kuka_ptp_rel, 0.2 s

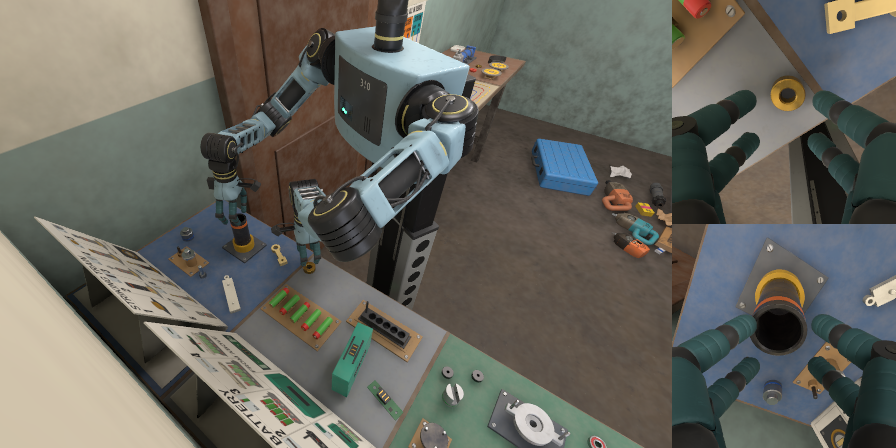R joints 28 29 -43 106 -140 105 172, 428 -144 1005, 2 0 -100, 57 82 1, 38, tips 19 -27 130, 19 27 131, -19 27 131, -19 -28 131. L joints 77 20 -121 115 -118 64 1, 281 39 938, 0 0 -100, -25 -97 0, 39, tips 19 28 131, 19 -27 131, -19 -27 131, -19 28 131. Torso joints 887. Base. Camera 537 637 1675, -36 -63 -69, -88 48 2

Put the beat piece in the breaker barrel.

R: PTP_REL {A1 5.07, A2 -3.09, A3 -0.04, A4 -9.07, A5 0.54, A6 -1.34, A7 -3.96}
R: GRIP(39.8)
R: SET_middle({middle_x 0.0, middle_y 1.0, middle_z 0.0})
R: SET_ring({ring_x 0.0, ring_y -1.4, ring_z 0.1})
L: GRIP(39.7)
